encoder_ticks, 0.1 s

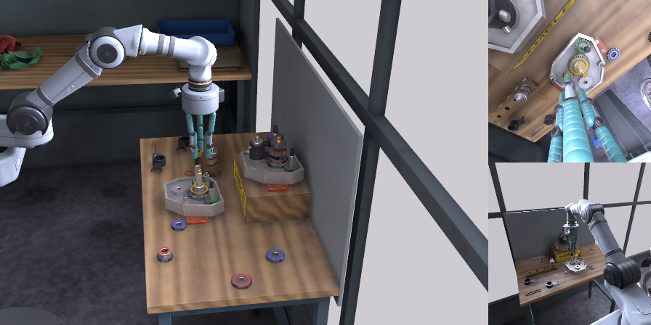R joints 15 -13 43 60 -27 91 -28, 668 -58 158, 0 0 -100, -2 -100 0, 27. Torso joints 760. Base. Camera 519 -1633 1020, 15 86 -49, 99 -16 2
2216,1906,2538,2734,1738,3088,1728,27,760,0,0,2048

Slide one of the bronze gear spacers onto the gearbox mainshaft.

2218,1902,2540,2749,1747,3067,1738,20,760,0,0,2048
